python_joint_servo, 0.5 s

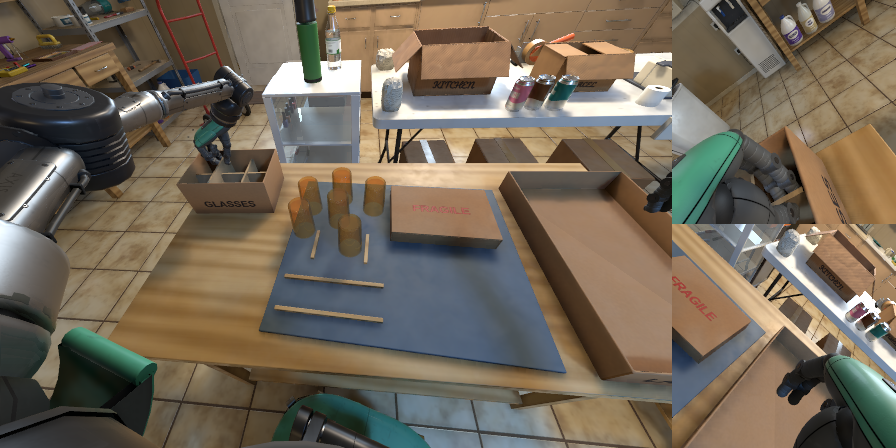R joints 107 85 -89 113 90 -61 8, 502 -326 205, 0 0 -100, 93 37 0, 60, tips 15 9 124, 23 84 125, 7 85 125, -10 40 66, -21 39 60. L joints 103 44 -113 45 70 -91 114, 590 548 92, 2 3 -100, 36 -93 -2, 1, tips 14 -39 125, 24 -54 126, 6 -56 125, -10 -42 60, -22 -41 55. Torso joints 209. Base. Head 20 40. Camera 151 29 474, 60 26 -75, 34 -94 -6
right.servo_j([1.874, 1.483, -1.548, 1.979, 1.567, -1.073, 0.135])
right.gripper.move(0.060)
right.move_thumb(0.015, 0.009, 0.124)
right.move_index(0.023, 0.084, 0.125)
right.move_middle(0.007, 0.085, 0.125)
right.move_ring(-0.010, 0.040, 0.066)
right.move_little(-0.021, 0.039, 0.060)
left.servo_j([1.797, 0.764, -1.967, 0.778, 1.228, -1.583, 1.990])
left.gripper.move(0.001)
left.move_thumb(0.014, -0.039, 0.125)
left.move_index(0.024, -0.054, 0.126)
left.move_middle(0.006, -0.056, 0.125)
left.move_ring(-0.010, -0.042, 0.060)
left.move_little(-0.022, -0.041, 0.055)
torso.move(0.209)
base.move(0.000, 0.000, 0.000)
head.move(0.348, 0.698)

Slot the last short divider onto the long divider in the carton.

right.move_middle(0.007, 0.084, 0.125)
right.move_ring(-0.010, 0.040, 0.067)
left.servo_j([1.755, 0.753, -1.959, 0.754, 1.225, -1.553, 1.998])
left.gripper.move(0.000)
left.move_thumb(0.016, -0.046, 0.123)
left.move_index(0.024, -0.051, 0.125)
left.move_middle(0.006, -0.053, 0.124)
left.move_ring(-0.011, -0.042, 0.060)
left.move_little(-0.021, -0.041, 0.055)
